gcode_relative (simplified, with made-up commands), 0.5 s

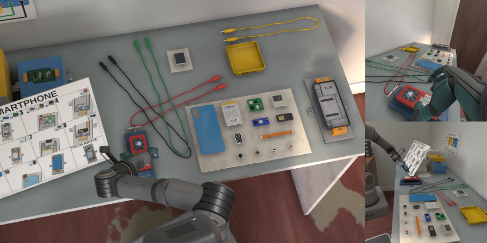R 368 53 98, 62 -18 -77, -28 -96 0, 34, tips 13 7 92, 13 71 94, 5 37 62. Camera -240 351 1753, 34 -25 -90, -49 -87 6

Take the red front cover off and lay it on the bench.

G91 G1 X15.0 Y-7.3 Z-11.7 A-0.1 B0.0 C-0.6 S33.9
